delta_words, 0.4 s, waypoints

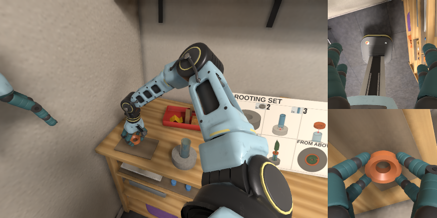R -138 536 508, -7 99 8, -76 0 -65, 34, tips 19 -24 130, 19 26 130, -19 26 131, -19 -24 131. L -299 210 209, 0 100 0, 57 0 82, 112, tips 19 66 131, 19 -66 131, -19 -66 131, -19 66 131. Base. Head -55 35. Camera 581, 0 58 82, 100 0 0

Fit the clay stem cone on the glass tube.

R right 65 up 69 near 26 ccw 6 tipright 4 close 15t499531485i500453472m500453471r500545472 L right 0 tipaway 0 B500500500
